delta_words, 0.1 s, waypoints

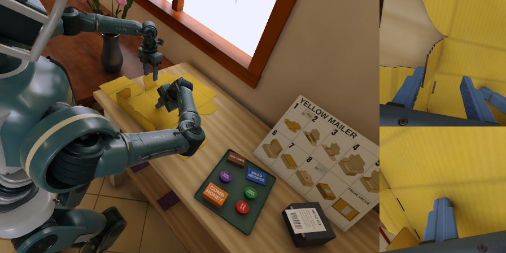R -3 757 834, -42 85 33, 57 53 -63, 0. L -57 687 957, 11 99 -8, 73 -13 -67, 52. Base. Camera 773, 13 71 69, 98 -18 0

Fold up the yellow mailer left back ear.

R left 3 down 17 near 3 tipnear 2 L right 27 down 17 near 18 tipnear 2 cw 1 tipright 7 close 15 B500500500
